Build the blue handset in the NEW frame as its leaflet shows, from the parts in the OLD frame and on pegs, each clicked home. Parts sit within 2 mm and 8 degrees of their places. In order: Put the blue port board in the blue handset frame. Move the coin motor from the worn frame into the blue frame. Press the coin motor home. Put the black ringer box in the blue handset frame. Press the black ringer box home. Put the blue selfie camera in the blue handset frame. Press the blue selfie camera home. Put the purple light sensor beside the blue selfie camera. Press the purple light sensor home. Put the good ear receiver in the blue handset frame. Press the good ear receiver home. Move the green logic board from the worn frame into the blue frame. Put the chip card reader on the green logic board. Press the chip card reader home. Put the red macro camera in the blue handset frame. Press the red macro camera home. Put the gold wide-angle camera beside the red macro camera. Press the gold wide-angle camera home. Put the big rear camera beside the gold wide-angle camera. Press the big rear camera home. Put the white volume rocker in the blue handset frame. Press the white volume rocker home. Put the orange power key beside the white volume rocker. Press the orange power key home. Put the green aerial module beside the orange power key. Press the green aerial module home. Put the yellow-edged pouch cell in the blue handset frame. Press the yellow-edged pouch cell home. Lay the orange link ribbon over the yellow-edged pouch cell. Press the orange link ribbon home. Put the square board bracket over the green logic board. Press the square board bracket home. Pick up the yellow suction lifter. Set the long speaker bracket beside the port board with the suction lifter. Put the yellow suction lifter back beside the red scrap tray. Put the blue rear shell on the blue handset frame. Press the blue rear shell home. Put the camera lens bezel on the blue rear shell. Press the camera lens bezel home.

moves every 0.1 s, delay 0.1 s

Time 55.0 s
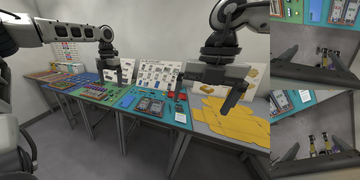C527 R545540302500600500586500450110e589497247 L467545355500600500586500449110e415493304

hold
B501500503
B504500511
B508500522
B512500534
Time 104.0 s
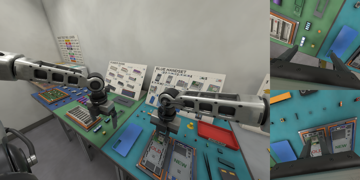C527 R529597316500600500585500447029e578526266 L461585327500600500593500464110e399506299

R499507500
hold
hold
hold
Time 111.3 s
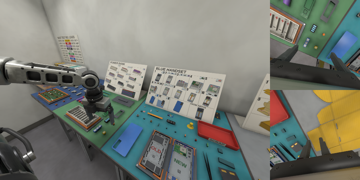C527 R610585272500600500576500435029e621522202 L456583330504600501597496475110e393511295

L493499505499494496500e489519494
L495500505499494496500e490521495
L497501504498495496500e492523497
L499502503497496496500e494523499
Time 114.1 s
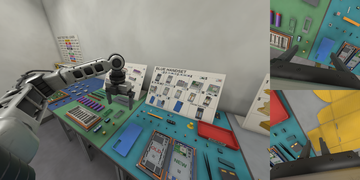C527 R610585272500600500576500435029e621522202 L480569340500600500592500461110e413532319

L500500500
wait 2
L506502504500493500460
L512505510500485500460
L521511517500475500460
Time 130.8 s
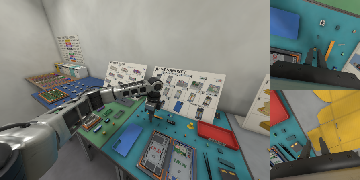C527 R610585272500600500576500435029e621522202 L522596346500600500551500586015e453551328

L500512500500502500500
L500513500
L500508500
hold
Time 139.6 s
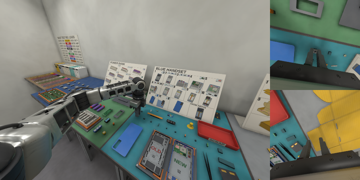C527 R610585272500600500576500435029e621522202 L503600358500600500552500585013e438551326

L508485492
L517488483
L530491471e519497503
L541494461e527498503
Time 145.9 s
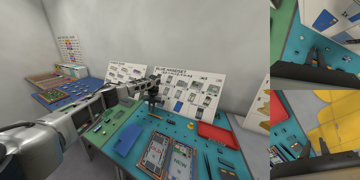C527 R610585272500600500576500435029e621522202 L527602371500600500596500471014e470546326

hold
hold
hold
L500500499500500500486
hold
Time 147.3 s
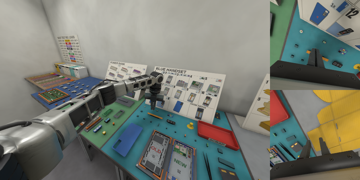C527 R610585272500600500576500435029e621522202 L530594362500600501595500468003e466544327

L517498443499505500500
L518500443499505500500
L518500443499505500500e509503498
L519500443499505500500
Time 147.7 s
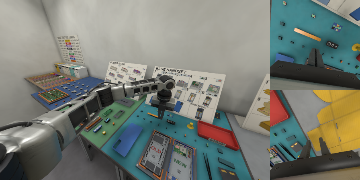C527 R610585272500600500576500435029e621522202 L537593338500600501592500462003e466546327

L518500443499505500500
L518500443500505500500
L518501443500505500500
L517502444499505500500
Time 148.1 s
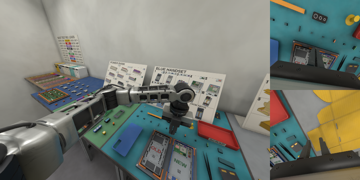C527 R610585272500600500576500435029e621522202 L544593314500600501589500455003e475548324

L516503447499505500500
L514505457500504500500
L510508470
L505509483500501500500
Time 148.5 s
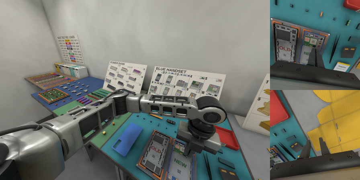C527 R610585272500600500576500435029e621522202 L550594295500600500586500450003e483550320

L502508493
L501506499
L500505501
L500503501
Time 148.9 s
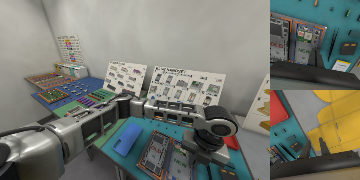C527 R610585272500600500576500435029e621522202 L551598290500600500586500449003e486552319

hold
hold
hold
L500500500500500500510
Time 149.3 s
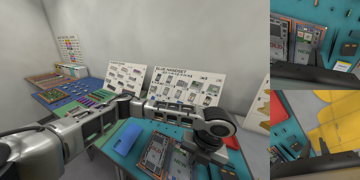C527 R610585272500600500576500435029e621522202 L551598291500600500586500449003e486552319

hold
hold
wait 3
L502499498
L505499496
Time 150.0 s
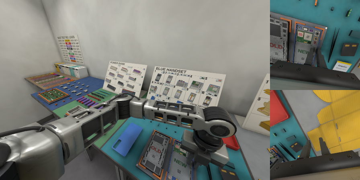C527 R610585272500600500576500435029e621522202 L552598290500600500586500449013e486552318

L506500496
L503503498
L501504500e500499500
L500505500e500499500
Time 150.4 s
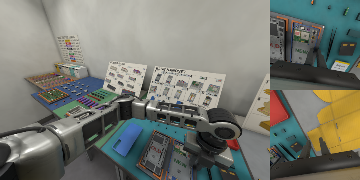C527 R610585272500600500576500435029e621522202 L553599289500600500586500449013e488553318

L500505500
hold
hold
L500506500
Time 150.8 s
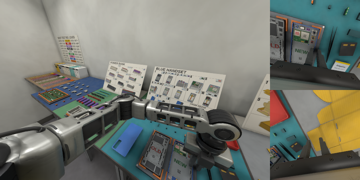C527 R610585272500600500576500435029e621522202 L553599289500600501586500449013e488552318

L500507500
L500508500
L500508501
hold
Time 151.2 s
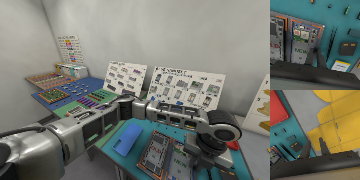C527 R610585272500600500576500435029e621523202 L553600289500600501586500449013e488552318

hold
L500500502
L501492503
L503487509
L505486517
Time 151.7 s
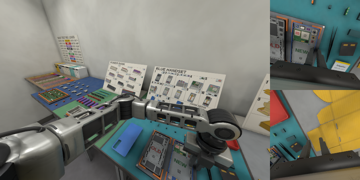C527 R610585272500600500576500435029e620522202 L553598290500600500586500449013e488551318

L508490531
L511493542
L512496547
L512499546500501500500
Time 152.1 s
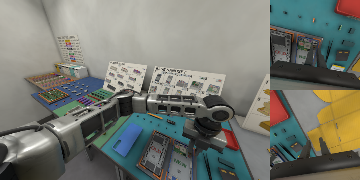C527 R610585272500600500576500435029e621522202 L557594301500600500586500449013e487548319

L511502541
L509503534
L506506522
L503507512
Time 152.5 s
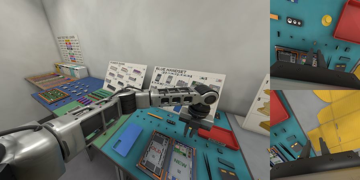C527 R610585272500600500576500435029e621522202 L561595320500600500586500448013e490546318

L501506504
hold
hold
hold
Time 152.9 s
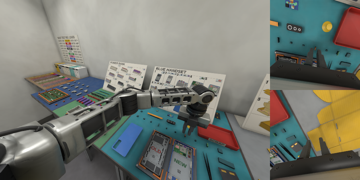C527 R610585272500600500576500435029e621522202 L562596322500600500586500448013e490547317

hold
L501507500
L501513499e501504499
L501513499e500504499
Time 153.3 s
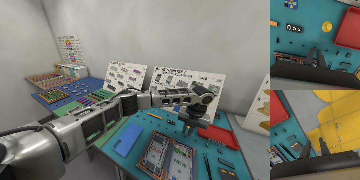C527 R610585272500600500576500435029e621522202 L562599322500600500586500448013e490548317

L500508500e500501500
L500504500
hold
hold
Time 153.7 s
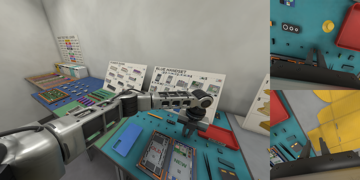C527 R610585272500600500576500435029e621522202 L562601322500600500586500448013e490548317

L500500500500500500487
hold
hold
hold
L500496500
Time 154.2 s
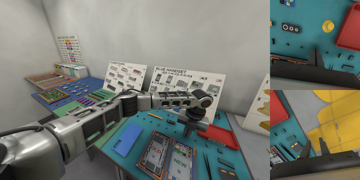C527 R610585272500600500576500435029e621522202 L562601322500600500586500448003e490548317

L500488500
L498484495
L495485487
L491489476
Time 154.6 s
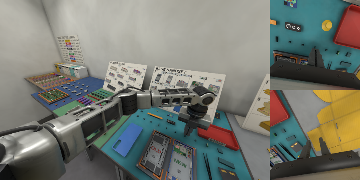C527 R610585272500600500576500435029e621522202 L561596319500600501586500448003e489546318

L486492464
L483496455
L482498452
L482501453e496506501
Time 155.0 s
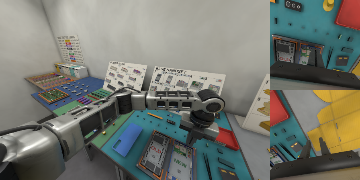C527 R610585272500600500576500435029e621522202 L555593302501600501586500448003e485548320

L483504456e498505500
L486506464
L490508474
L495509485
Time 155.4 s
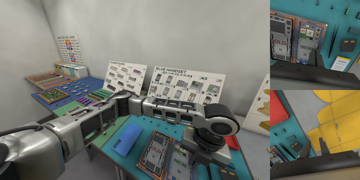C527 R610585272500600500576500435029e621522202 L549595287500600501586500448003e485551319

L498509494
L500506499
L500504500
L500503500
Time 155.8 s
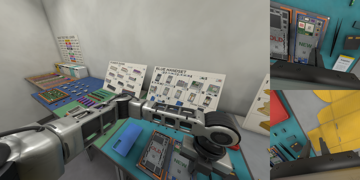C527 R610585272500600500576500435029e621522202 L548598285500600500586500448003e485552319

hold
hold
hold
L500500500500499500510
hold
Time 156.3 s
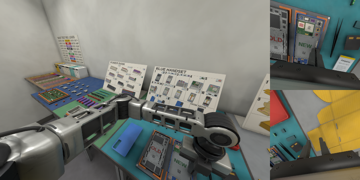C527 R610585272500600500576500435029e621522202 L548599285500600500586500448003e485553319

hold
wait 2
L500499500
L502499499
L506499497
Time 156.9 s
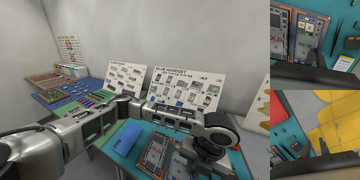C527 R610585272500600500576500435029e621522202 L548598285500600500586500449013e485553319

L506501496
L503502498
L501504500
L500505500
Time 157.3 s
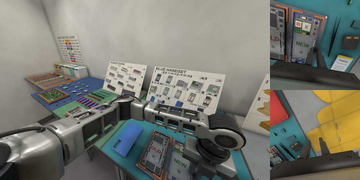C527 R610585272500600500576500435029e621522202 L550599284500600500586500449013e487553318

L500505500
hold
hold
R500501500500501500485 L500498500
R499501501 L499492501
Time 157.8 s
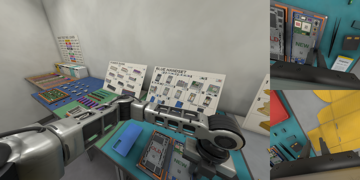C527 R610585272500600500576500435029e621523202 L550599284500600500586500449013e487553318

R495501507500499500500 L497490510
R489502516500497500500 L494491521500499500500
R480505528500496500500 L490490538500497500500
R472508536500496500500 L486487550500496500500
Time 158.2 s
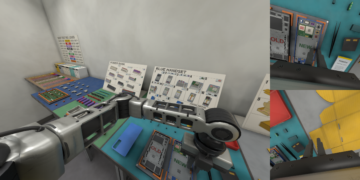C527 R606586277500600500577500436014e620522209 L548596290500600500586500450013e482551321

R469509541500495500500 L484486556500495500500
R469511542501495500500e485499548 L484488557500495500500
R469513541501495500500 L484489557500496500500
R470514540500495500500 L484490557500496500500
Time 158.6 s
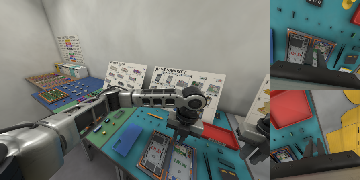C527 R595590292500600500581500441014e616522224 L543591311500600500589500455013e473548325

R473513536500495500500 L485490556500496500500
R477512531501496500500 L485491555500495500500
R485508520501497500500 L486493549501496500500e490490503
R492504510 L488495541501497500500e493491502
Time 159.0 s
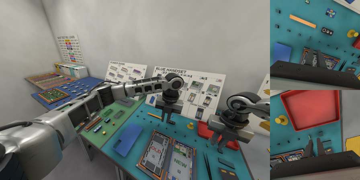C527 R584595307500600500585500447014e607525241 L536587335500600499592500461013e466544327

R498501504 L493497527501498500500e498494501
L496499514
L499500505
hold
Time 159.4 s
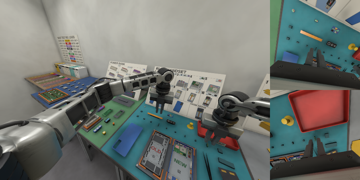C527 R582596310500600500585500448014e605526244 L533585347500600500593500464013e464542328

hold
R500507499 L500500500
R500513499
R500513500
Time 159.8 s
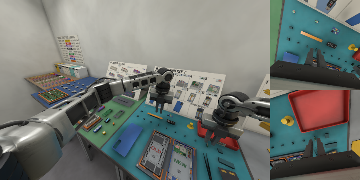C527 R582598310500600500585500448014e606527244 L533585348500600500593500464013e464542328

R500508501
hold
hold
hold
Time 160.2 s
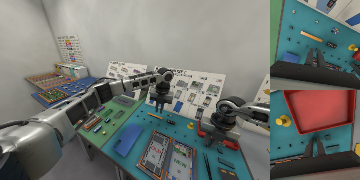C527 R582601310500600500585500448014e605528245 L533585348500600501593500464013e464542328

R500500500500500500486
hold
hold
hold
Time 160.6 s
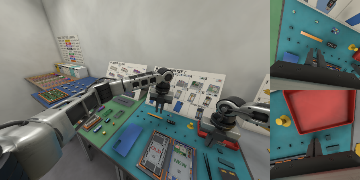C527 R582601310500600500585500448003e605528245 L533585348500600501593500464013e464542328

R500496500
R500488500
R495483496
R488485489
R476489480e503487493
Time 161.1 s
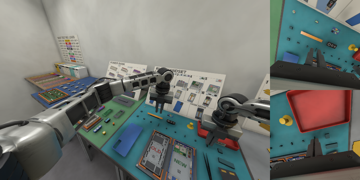C527 R580596309500600500585500448003e606525243 L533585348500600500593500464013e464542328

R463492469e503486492
R455495463e502487493
R452498461
R454501461
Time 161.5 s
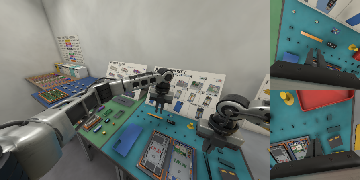C527 R564593296501600501585500448003e607520241 L533585348500600500593500464013e464542328

R455503463500499501500
R463505469
R474507479
R486509488
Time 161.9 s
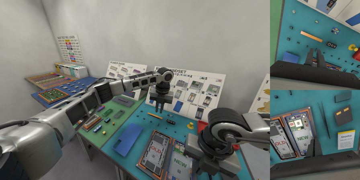C527 R549594283500600501586500448003e605519243 L533585348500600500593500464013e464542328

R494509495
R499507499
R500505501
hold
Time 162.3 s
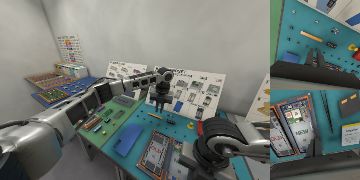C527 R545598280500600500586500448003e604521245 L533585348500600501593500464013e464542328

R500501500
hold
hold
R500500500499500500510
hold
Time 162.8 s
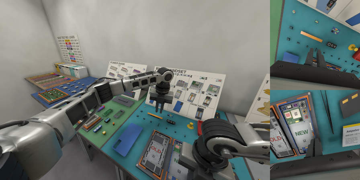C527 R545598280500600500586500448003e604521245 L533585348500600501593500464013e464542328

R500500500500500500500
hold
hold
R500499500
R502499499
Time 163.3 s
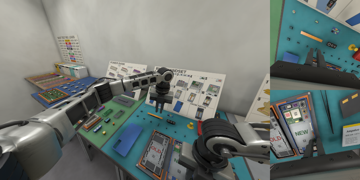C527 R545598280500600500586500448013e604521245 L533585348500600501593500464013e464542328

R506499497
R506501496
R504503498
R501504500
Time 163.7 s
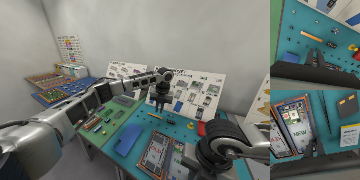C527 R546598279500600500586500448013e605521243 L533585348500600501593500464013e464542328

R500505500
R500505500
hold
R500501500e500497500
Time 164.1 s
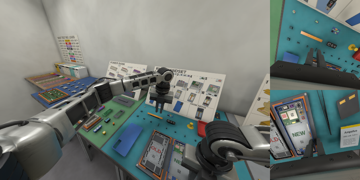C527 R547599279500600500586500448012e605522243 L533585348500600501593500464013e464542328

R500495500e498493500
R500492500
hold
hold
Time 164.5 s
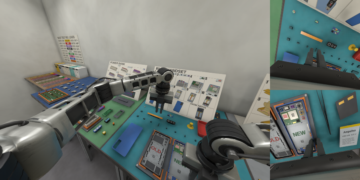C527 R547598279500600500586500448013e605520243 L533585348500600500593500464013e464542328

R500500500
hold
R500499500500500500540
R500497500500500500540
R501494499500503500540
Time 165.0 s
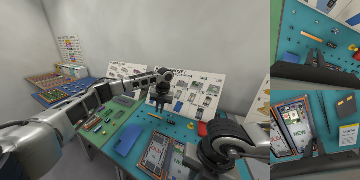C527 R547597279500600500586500448030e605519243 L533585348500600501593500464013e464542328

R504493496500509500540
R509493493500518500500
R514494490500527500500
R517496487500533500500
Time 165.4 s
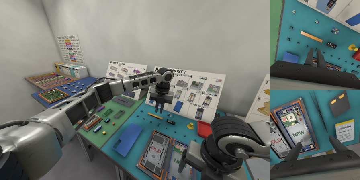C527 R549594277500600500575500433093e608517238 L533585348500600500593500464013e464542328

R517498486500535500500
R517499487500535500500e509495480
R517500487500535500500
R517500487500535500500
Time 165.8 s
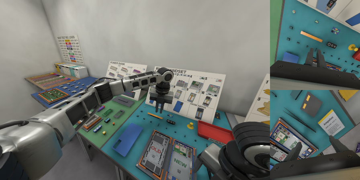C527 R557593271500600501532501405093e613516229 L533585348500600500593500464013e464542328

R517500486499535500500
R517500486499535500500
R517500487500535500500
R516501488500532500500
